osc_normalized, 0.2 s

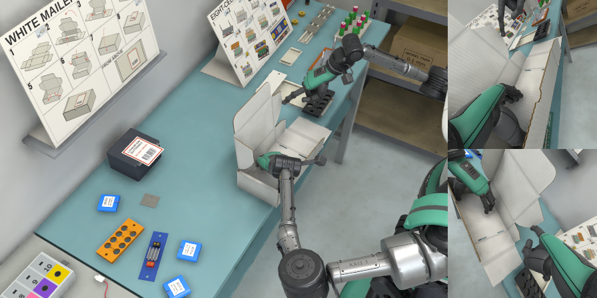R 502 -215 972, -14 -7 -99, 89 43 -16, 0, tips 26 83 87, 25 143 96, 5 40 64, -10 37 59, -17 28 71. L 506 32 867, 1 -1 -100, -67 74 -1, 86, tips 15 4 124, 21 -97 125, 4 -96 126, -12 -98 121, -28 -98 106. Base. Camera 143 902 2062, 35 -56 -75, -85 -52 -1

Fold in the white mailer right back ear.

[0.033, -0.146, -0.025, -0.047, 0.063, 0.191, 1.00, 0.000, 0.000, 0.000, -0.006, 0.002, -0.003, 0.000, 0.000, 0.000, 0.000, 0.000, 0.000, -0.001, 0.004, -0.011, 0.000, 0.000, 0.000, 0.000, 0.000, 0.000, -0.87, 0.000, 0.000, 0.000, 0.000, 0.000, 0.000, 0.001, -0.009, -0.009, 0.000, 0.000, 0.000, 0.000, 0.000, 0.000, 0.000, 0.000, 0.000]
